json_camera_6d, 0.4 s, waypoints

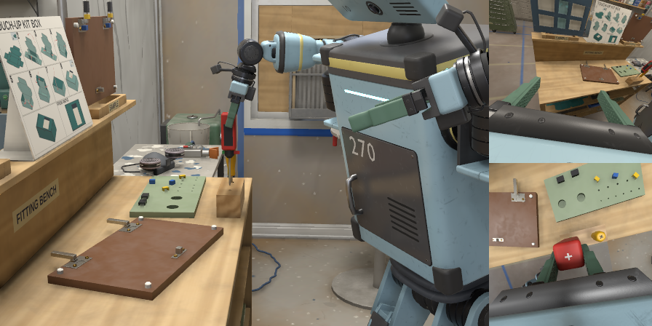R -41 -120 1814, -27 93 25, 9 -23 97, 42. L 170 -63 824, -82 28 50, 46 -21 86, 110. Base. Camera 600, 0 -97 -24
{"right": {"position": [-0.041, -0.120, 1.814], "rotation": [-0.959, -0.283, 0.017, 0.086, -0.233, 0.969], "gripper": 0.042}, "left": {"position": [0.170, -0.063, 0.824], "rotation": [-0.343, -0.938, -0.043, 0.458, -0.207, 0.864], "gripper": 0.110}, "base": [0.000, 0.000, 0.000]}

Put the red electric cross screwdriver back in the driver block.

{"right": {"position": [-0.040, -0.110, 1.815], "rotation": [-0.959, -0.284, 0.017, 0.086, -0.233, 0.969], "gripper": 0.033}, "left": {"position": [0.170, -0.063, 0.824], "rotation": [-0.343, -0.938, -0.044, 0.458, -0.208, 0.864], "gripper": 0.110}, "base": [0.000, 0.000, 0.000]}
